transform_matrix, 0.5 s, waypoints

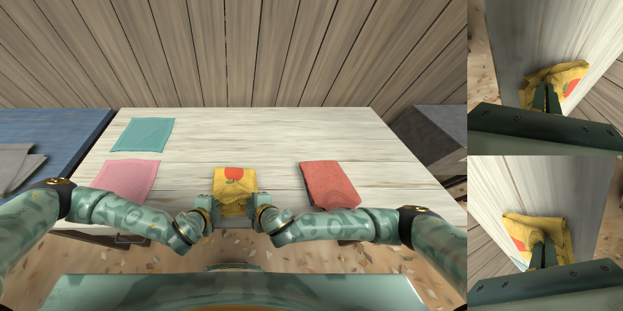R 352 -60 821, 59 26 -77, -79 1 -61, 3. L 342 63 825, 60 -26 -76, 79 1 62, 4. Base. Head 0 52. Camera 137 0 1379, 61 0 -79, 0 -100 0
right matrix: 0.150 -0.795 0.588 0.352 -0.965 0.011 0.261 -0.060 -0.214 -0.607 -0.766 0.821; gripper: 0.003
left matrix: 0.155 0.785 0.600 0.342 0.965 0.011 -0.264 0.063 -0.214 0.619 -0.756 0.825; gripper: 0.004
base: 0.000 0.000 0.000
head: -0.001 0.909

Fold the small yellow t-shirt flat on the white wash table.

right matrix: 0.150 -0.795 0.588 0.351 -0.965 0.011 0.261 -0.061 -0.214 -0.607 -0.765 0.820; gripper: 0.011
left matrix: 0.155 0.785 0.600 0.342 0.965 0.011 -0.264 0.064 -0.213 0.620 -0.755 0.824; gripper: 0.012
